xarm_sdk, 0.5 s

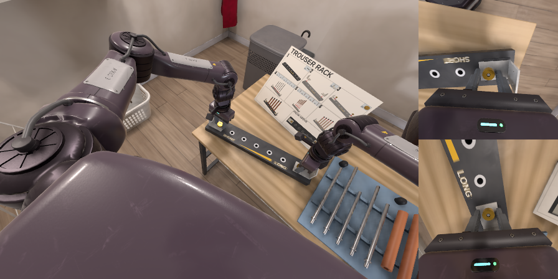R 516 -175 46, 0 0 -100, 98 -19 0, 36. L 533 224 46, 0 0 -100, 19 98 0, 36. Base. Head 31 60. Camera 114 34 692, 42 26 -87, 51 -86 0
right.set_servo_cartesian([516.0, -175.0, 45.7, -179.9, -0.1, 78.8])
right.set_gripper_position(278)
left.set_servo_cartesian([533.3, 223.6, 46.3, -179.7, 0.2, 168.9])
left.set_gripper_position(278)
base.move(0.0, 0.0, 0.0)
head.move(30.9, 60.0)

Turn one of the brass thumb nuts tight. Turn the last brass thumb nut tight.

right.set_servo_cartesian([516.4, -175.5, 46.0, -179.9, 0.3, 142.7])
left.set_servo_cartesian([532.6, 223.7, 46.2, -179.7, 0.0, 232.9])
base.move(-0.1, 0.0, 0.0)
